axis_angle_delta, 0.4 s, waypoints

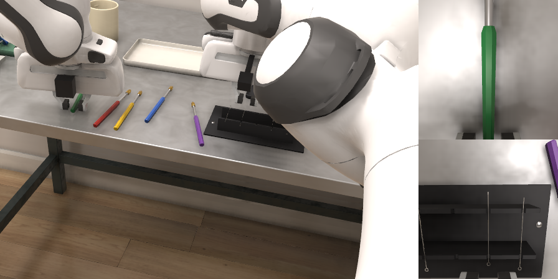R 791 -103 52, -13 -1 -99, -8 100 0, 16. L 683 227 14, 2 1 -100, 27 -96 -1, 22. Camera -57 -245 516, 81 20 -56, 29 -95 8

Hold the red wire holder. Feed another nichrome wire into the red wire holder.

right position: 0.0 0.0 -1.2; gripper: 1.2
left position: 0.1 -0.5 2.0; rotation: -0.28 -0.01 -0.96 0.3
